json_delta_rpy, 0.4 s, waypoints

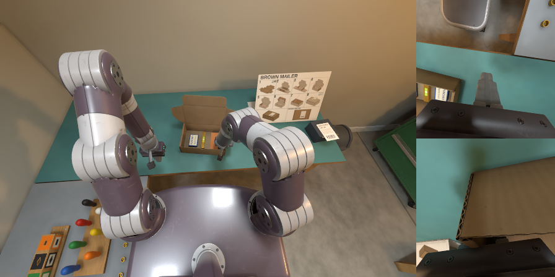R 473 -114 783, 46 -16 -87, 14 98 -10, 19. L 320 223 913, 0 0 -100, 0 100 0, 0. Base. Head -2 60. Camera 4 0 1625, 51 -2 -86, -3 -100 0

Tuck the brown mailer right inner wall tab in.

{"right": {"position": {"x": 1.2, "y": 2.2, "z": 2.8}, "rotation": {"roll": 4.5, "pitch": -1.9, "yaw": 1.5}, "grip": 0.17}, "left": {"position": {"x": 2.7, "y": -0.3, "z": -0.9}, "rotation": {"roll": 0.1, "pitch": 0.2, "yaw": 0.0}}, "head": {"pan": 0.0, "tilt": -0.2}}
